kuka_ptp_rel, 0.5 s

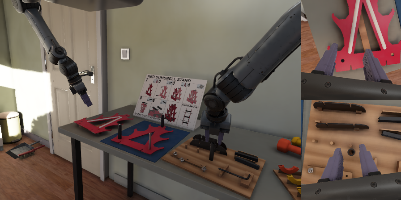R joints 12 70 -86 111 16 -34 -111, 281 -323 97, 49 10 -87, 19 -98 0, 34. L joints 46 79 -121 116 8 -25 -113, 255 354 127, 38 -18 -91, -43 -90 0, 52. Torso joints 652. Base. Camera -415 -477 400, 82 52 -24, 54 -84 4

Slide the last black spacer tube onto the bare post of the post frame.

R: PTP_REL {A1 -0.18, A2 -4.50, A3 0.09, A4 -6.63, A5 -0.18, A6 2.17, A7 0.23}
